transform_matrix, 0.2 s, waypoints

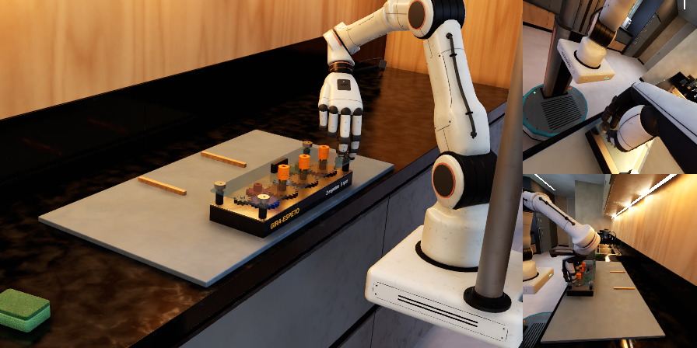R 440 -197 114, -3 5 -100, -54 84 6, 8, tips 8 54 174, 35 86 178, 8 80 176, -14 58 82, -31 58 74. Base. Camera -362 1471 736, 50 -79 -36, -83 -55 5
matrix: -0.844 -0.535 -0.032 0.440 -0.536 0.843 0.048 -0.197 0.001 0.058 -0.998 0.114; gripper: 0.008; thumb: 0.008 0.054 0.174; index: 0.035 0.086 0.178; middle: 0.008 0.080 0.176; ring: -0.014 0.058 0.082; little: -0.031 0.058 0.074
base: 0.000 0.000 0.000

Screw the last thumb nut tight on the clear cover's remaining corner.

matrix: -0.732 -0.680 -0.039 0.438 -0.681 0.731 0.034 -0.200 0.005 0.051 -0.999 0.119; gripper: 0.009; thumb: 0.010 0.053 0.174; index: 0.035 0.088 0.178; middle: 0.008 0.081 0.176
